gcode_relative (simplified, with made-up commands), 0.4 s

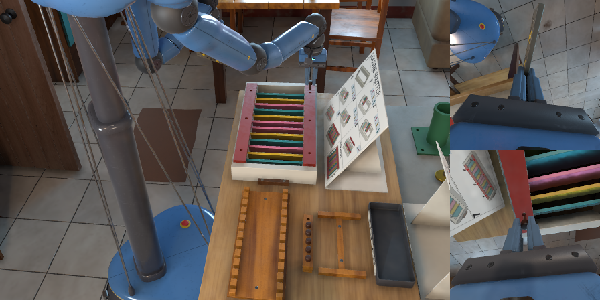R 609 19 120, 0 0 -100, -88 48 0, 14. L 352 331 145, 6 2 -100, 84 54 6, 7. Base. Camera -171 -1277 1118, 24 71 -66, 93 -36 -6

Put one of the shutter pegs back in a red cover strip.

T1 G91 G1 X0.6 Y-2.2 Z-8.9 A0.0 B0.0 C0.0 S0.0
T2 G91 G1 X0.0 Y0.0 Z0.0 A0.0 B0.0 C0.0 S0.0
